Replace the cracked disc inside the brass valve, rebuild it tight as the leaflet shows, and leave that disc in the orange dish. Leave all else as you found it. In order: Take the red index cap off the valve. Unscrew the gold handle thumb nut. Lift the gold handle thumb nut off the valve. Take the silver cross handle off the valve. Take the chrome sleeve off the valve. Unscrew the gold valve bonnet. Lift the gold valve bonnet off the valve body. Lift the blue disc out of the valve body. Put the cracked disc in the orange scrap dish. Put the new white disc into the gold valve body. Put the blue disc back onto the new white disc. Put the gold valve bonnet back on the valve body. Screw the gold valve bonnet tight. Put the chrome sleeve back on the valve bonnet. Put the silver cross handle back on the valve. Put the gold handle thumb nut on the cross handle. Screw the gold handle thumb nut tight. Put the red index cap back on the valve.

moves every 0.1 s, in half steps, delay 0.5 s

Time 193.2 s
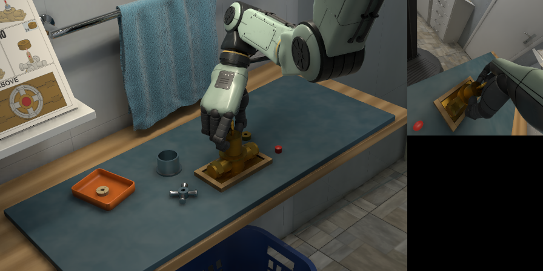C532 R506678537499600500457500410022t522527629i522584630m508553590r487549580e545602488

R500498500500506500500m500500496r500500496
R500498500500524500500t501515496i502486495m500500496r500500497
R500500500500542500500m500500496r500500497
R500500500500560500500m500500496r500501497
R501500502500572500500
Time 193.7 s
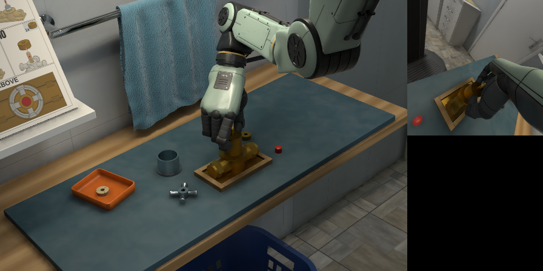C532 R506678537500600500462500408020t523528628i523581630m508552587r487549578e544602489

R501500502501576502500m500500496r500501497
R501500502501578502500
R501502502501578502500m500501498r500501497
R501502502501576502500
R503500500501576502500
